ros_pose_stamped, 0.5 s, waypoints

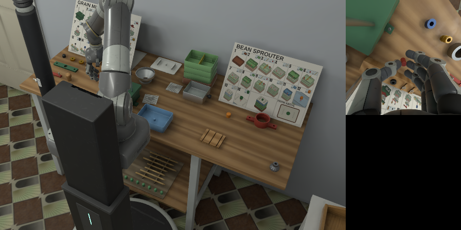R 477 418 81, 3 6 -100, -59 81 3, 11, tips 0 -17 175, 30 14 177, 0 18 178, -30 14 177. Base. Camera -669 -621 1282, 63 33 -70, 48 -87 2
pose: {position: {x: 0.4767, y: 0.4176, z: 0.0807}, orientation: {x: -0.308, y: 0.951, z: 0.023, w: 0.024}}
gripper: {position: 0.0114}
thumb: {thumb_x: 0.0000, thumb_y: -0.0170, thumb_z: 0.1751}
index: {index_x: 0.0303, index_y: 0.0139, index_z: 0.1770}
middle: {middle_x: 0.0000, middle_y: 0.0177, middle_z: 0.1783}
ring: {ring_x: -0.0303, ring_y: 0.0139, ring_z: 0.1770}
base: {forward: 0.0000, left: 0.0000, turn_left: 0.000}

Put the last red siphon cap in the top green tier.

pose: {position: {x: 0.5103, y: 0.3254, z: 0.1867}, orientation: {x: -0.269, y: 0.963, z: 0.004, w: 0.028}}
gripper: {position: 0.0101}
thumb: {thumb_x: 0.0000, thumb_y: -0.0180, thumb_z: 0.1751}
index: {index_x: 0.0303, index_y: 0.0159, index_z: 0.1777}
middle: {middle_x: 0.0000, middle_y: 0.0142, middle_z: 0.1772}
ring: {ring_x: -0.0303, ring_y: 0.0159, ring_z: 0.1778}
